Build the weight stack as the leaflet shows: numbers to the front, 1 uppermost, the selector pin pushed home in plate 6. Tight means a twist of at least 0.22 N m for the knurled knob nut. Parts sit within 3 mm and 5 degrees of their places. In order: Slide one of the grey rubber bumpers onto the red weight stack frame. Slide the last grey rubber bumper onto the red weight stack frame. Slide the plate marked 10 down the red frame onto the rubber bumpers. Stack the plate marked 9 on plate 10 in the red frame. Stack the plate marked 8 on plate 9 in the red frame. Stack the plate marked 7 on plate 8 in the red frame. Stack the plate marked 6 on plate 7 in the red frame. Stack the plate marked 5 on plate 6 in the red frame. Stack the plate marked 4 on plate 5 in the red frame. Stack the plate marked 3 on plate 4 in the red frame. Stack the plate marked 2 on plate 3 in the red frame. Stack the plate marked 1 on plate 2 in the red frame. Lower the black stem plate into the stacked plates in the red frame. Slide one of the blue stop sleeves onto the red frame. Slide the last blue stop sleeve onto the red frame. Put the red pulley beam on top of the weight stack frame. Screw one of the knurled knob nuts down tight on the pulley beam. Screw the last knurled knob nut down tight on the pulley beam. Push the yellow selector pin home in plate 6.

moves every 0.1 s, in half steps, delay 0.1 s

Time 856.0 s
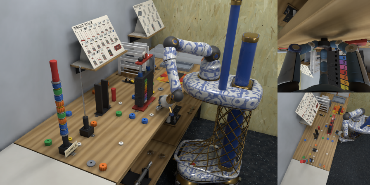C527 R539733645467565568408462492023t500477646i520513646m491505641e551626649

hold
R500502500
R500506500
hold
hold
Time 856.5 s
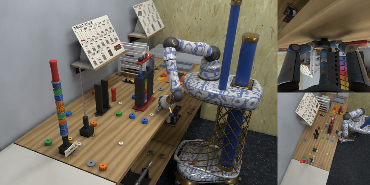C527 R539734645467565568408462492023t500477646i520513646m491505641e551627649

hold
Rt500505498i495493497
Rt500499500i499500500
Ri501500500m499501500
Rt500499500i502500500m498501500
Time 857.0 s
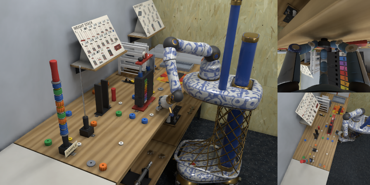C527 R539734645467565568408462492024t500476646i521514646m491505641e551627649

Rt500498500i502500500m497501500
Rt500497500i502500500m497502501
Rt500491500i508503500m487507503
Rt500490500i510504500m483510504
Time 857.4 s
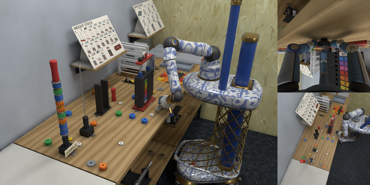C527 R539734645467566568408462492029t500474646i523515646m489507641e551627649

Rt500492500i507503500m484509504
Rm489506503
Rt500496501i501500500
Rt500496501
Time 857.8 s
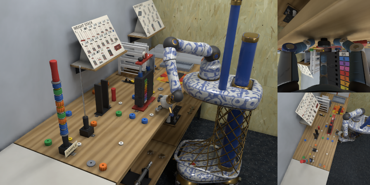C527 R539734645467565568408462492053t500466646i531519647m471517646e551627649

Rt500495501
Rm499501500
Rt500495501
Rt500494501
R502498500
R502496500
Rt500495501
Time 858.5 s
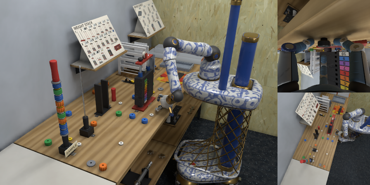C527 R539734645467566568408462492057t500463646i532518647m468519646e551627649

Rt500497501
hold
Rt500498501
Rt500499501
R500494502
R500486502
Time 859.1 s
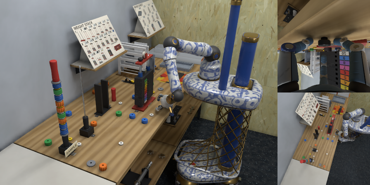C527 R539734645467566568408462492059t500461647i532518647m468519646e551626649

R500476500496502502500t500501499
R498468500488508503500t500503499
R498464502475516505500
R500466504463524506500e506442571
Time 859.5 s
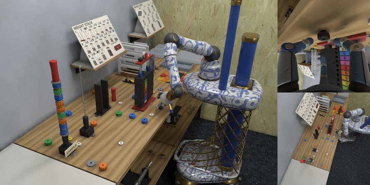C527 R539728644469569565408461498058t500462647i532518647m468519646e552621652

R500470504451532507500e508440591
R498476504443542504500
R497478506442548500500
R497478506442552498500
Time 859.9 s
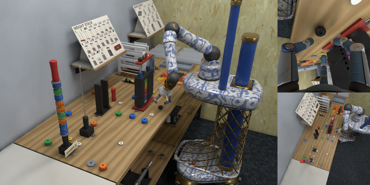C527 R539723644478586547413461530058t500463647i532518647m468519646e554609670

R498482504446552494500
R500486504451550488500e521488603
R498498502457542487500e512504590
R498512502467532488500
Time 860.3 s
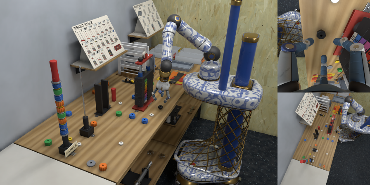C527 R539720644495599512434487574058t500463647i532518647m468519646e559601691

R500524500481520492500
R500530498490510497500
R500524500
R500512500
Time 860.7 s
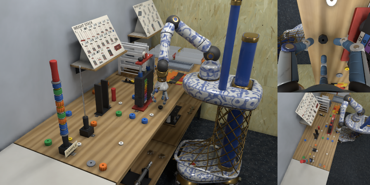C527 R539725643500600500444500583058t500463647i532518647m468519646e558605700

R500504500500500500500
R500500500
hold
R500502500t500505500i496498500m504498500
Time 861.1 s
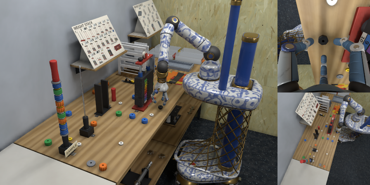C527 R539725643500600500444500583058t500463647i532518647m468519646e558606699

R500510498t500507498i492495498m507496498
R500518498t500502500i499499500m501499500
R500526498t500503499i497498499m503498499e484520496
R502532498t500510498i489494497m511493497e482524496
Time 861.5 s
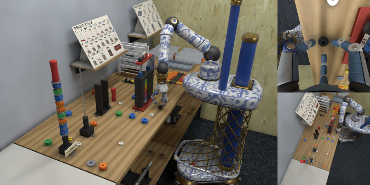C527 R539728643500600500444500583048t500468646i527516646m472516646e556607698

R502534498t500502500i497498500m502498500
R502528498t500496502i504502502m497502502
R500518500t500494501i507504502
R500512500
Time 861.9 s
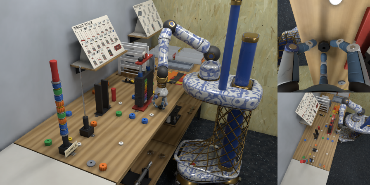C527 R540735643500600500444500583044t500469647i525514646m474515646e553612697

Rt500499500
hold
hold
Rt500502500i498499500m503498500
Rt500508500i493496500m508495500
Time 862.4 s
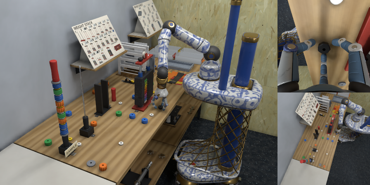C527 R540736643500600500444500583048t500468647i528516646m473516647e552613696

Rt500512500i490494500m511494500
Rt500512500i490494500m511494500
Rt500505500i494497500m505497500
Rt500502499i496498498m504497498
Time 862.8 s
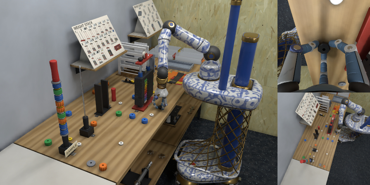C527 R540736643500600500444500583029t500478647i520512647m481511648e552612696

Rt500507496i490495495m511494494
Rt500512494i484491491m517491490
Rt500513494i484491491m518490490
hold
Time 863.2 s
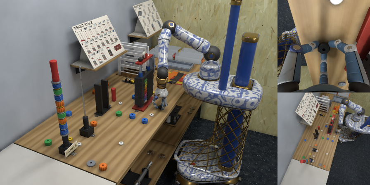C527 R540736643500600500444500583027t500479646i519511646m482510647e552612696

Ri484492492
Rm517491491
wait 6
R500484500
R502466502
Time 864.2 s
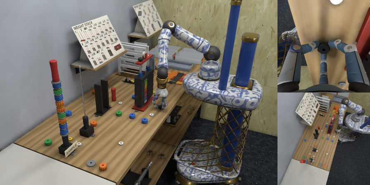C527 R540736643500600500444500583027t500479646i519510646m482510647e552612696

R503442506
R505418511e541452531
R506398521e558442543
R511384531e575434547
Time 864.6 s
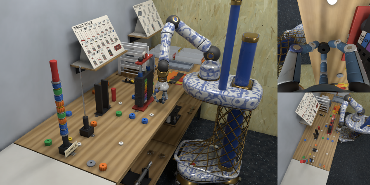C527 R540721644499600500444500583027t500479646i519510646m482510647e558605700

R512378536e585434546
R514374540e592440544
R513372542e596448543
R515372542502500496500e594458539
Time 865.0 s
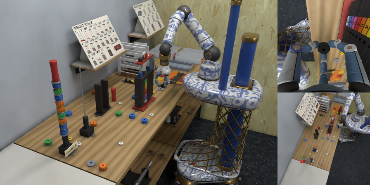C527 R542695652499600500444500583027t500479646i519510646m482510647e577590710

R513372542e587470536
R511372542i484493493m517490491e579480535
R503376545e563490533
R493380547e545498527
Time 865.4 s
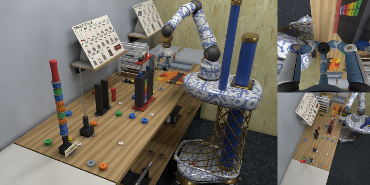C527 R545668661499600500444499583027t500479646i519511646m482510647e596583718

R470390551e520504518
R450406553
R424430552500500498500
R408454546e447514488
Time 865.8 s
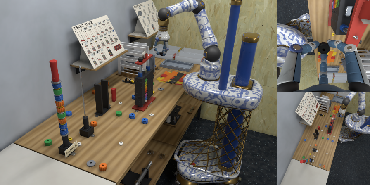C527 R537646672500600500444500583027t500479646i519511646m482510647e602583722

R411480536e439520491
R427500526e446522494
R452510517
R475514509
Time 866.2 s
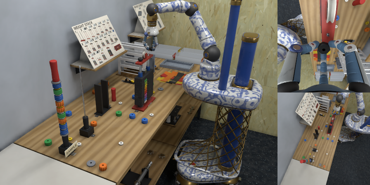C527 R521643678501600500443501582027t500479646i519511646m482510647e591587721

hold
hold
R500500500
hold
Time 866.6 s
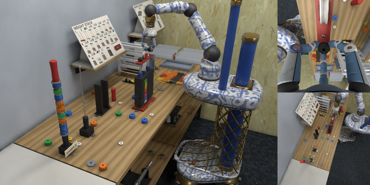C527 R519645679500600500444500583027t500479646i519511646m482510647e589588720

R498500500
R498502496
R497504492
R495504487
R492506483
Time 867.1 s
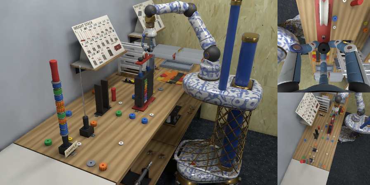C527 R519645678500600500444500583027t500479646i519511646m482510647e588588720

R494508483
R496508485
R497508492
R498508498
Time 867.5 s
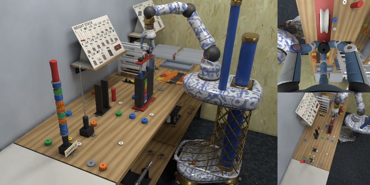C527 R517647675500600500444500583027t500479646i519511646m482510647e586589718

R498508500
R500508500
R500508500
R500506500
